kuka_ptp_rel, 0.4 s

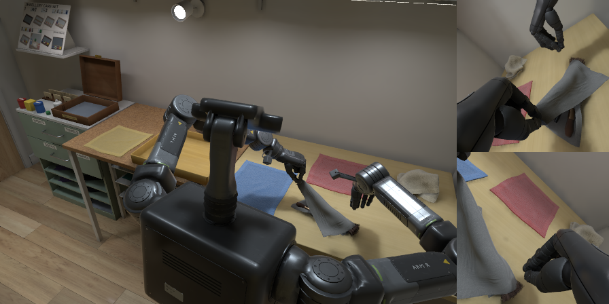R joints 90 48 -82 101 60 -66 45, 581 -189 863, 0 0 -100, 98 21 0, 0, tips 13 40 125, 22 49 125, 4 50 125, -12 51 122, -27 52 109. L joints 119 25 -132 84 -14 17 120, 600 24 871, 12 -23 -97, -45 85 -26, 0, tips 14 -42 124, 20 -50 125, 7 -45 63, -10 -43 56, -22 -42 51. Torso joints 199. Base. Camera -337 -272 1602, 71 46 -54, 54 -84 -1

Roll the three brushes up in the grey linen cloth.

R: GRIP(0.5)
